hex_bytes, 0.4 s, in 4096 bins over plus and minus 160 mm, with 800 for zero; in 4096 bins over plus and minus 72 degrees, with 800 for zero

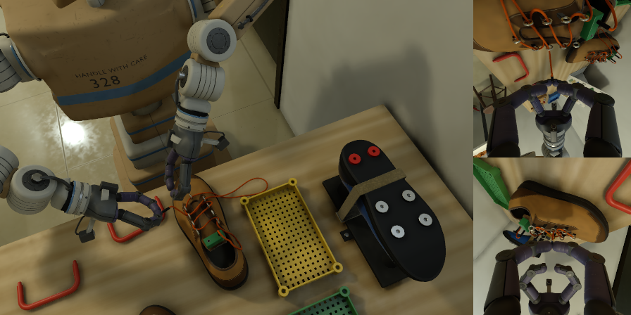R -191 659 232, 78 63 3, -43 49 76, 0, tips 0 -8 130, 0 8 131. L -166 631 263, -33 70 -63, 43 -49 -76, 13, tips 0 15 130, 0 -15 131. Base. Camera 794, -5 88 48, 100 5 0

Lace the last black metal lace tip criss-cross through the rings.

7E37F87C180C81F7EAFFF8008008008008008007A880781B7F87D1810E5C800800800800800800800800800
